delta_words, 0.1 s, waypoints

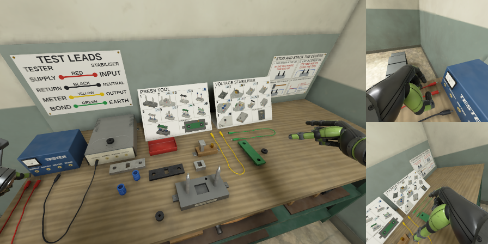R 372 288 352, -50 50 71, 82 0 57, 72, tips 15 -12 123, 15 106 124, 6 43 74, -10 40 66, -21 39 60. L -614 492 316, -11 80 59, 97 -4 23, 13, tips 17 -27 106, 17 -67 108, 7 -43 74, -10 -40 66, -21 -39 59. Base. Camera 603, 0 59 81, 100 0 0

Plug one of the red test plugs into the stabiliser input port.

R down 1 tipaway 0 close 1t500500500i501500500m500500501r500500500l500500500 L left 15 down 48 near 4 tipnear 8 open 1t500500500i500499500m500500498r500500499l501500500 B500500500
